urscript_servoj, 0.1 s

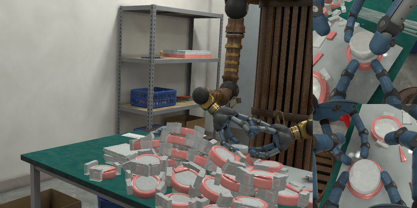R joints -18 0 5 98 51 -96 50, 472 73 101, -19 75 -63, 80 -26 -54, 102, tips 0 -61 179, 61 0 179, 0 61 179, -62 0 179. L joints 11 -30 2 107 75 -63 41, 445 90 76, 58 -74 -34, -41 -62 67, 152, tips 0 142 158, 140 0 160, 0 -30 179, -30 0 179. Torso joints 485. Camera 2014 884 520, -75 -65 -16, -66 75 4
servoj([-0.3115, -0.0035, 0.0844, 1.7134, 0.8905, -1.6688, 0.8788]) # right
rq_move(121) # right
set_thumb([0.000, -0.061, 0.179]) # right
set_index([0.061, 0.000, 0.179]) # right
set_middle([0.000, 0.061, 0.179]) # right
set_ring([-0.062, 0.000, 0.179]) # right
servoj([0.1970, -0.5166, 0.0399, 1.8705, 1.3059, -1.1022, 0.7145]) # left
rq_move(56) # left
set_thumb([0.000, 0.142, 0.158]) # left
set_index([0.140, 0.000, 0.160]) # left
set_middle([0.000, -0.030, 0.179]) # left
set_ring([-0.030, 0.000, 0.179]) # left
set_torso([0.485])

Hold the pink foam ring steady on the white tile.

rq_move(122) # right
set_middle([0.001, 0.061, 0.179]) # right
set_ring([-0.060, 0.000, 0.179]) # right
